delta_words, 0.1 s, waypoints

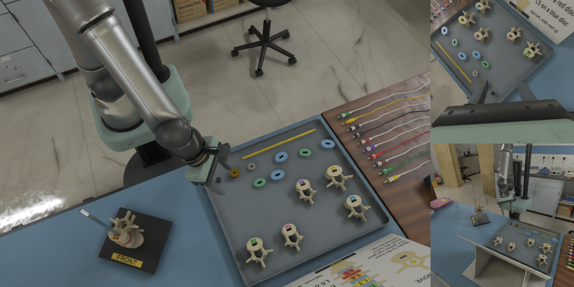R -31 747 306, 43 89 -13, -29 1 -96, 62. Base. Camera 904, -6 87 48, 100 7 0

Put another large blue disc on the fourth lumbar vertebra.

R right 54 down 38 away 29 ccw 18 tipleft 2 B500499500
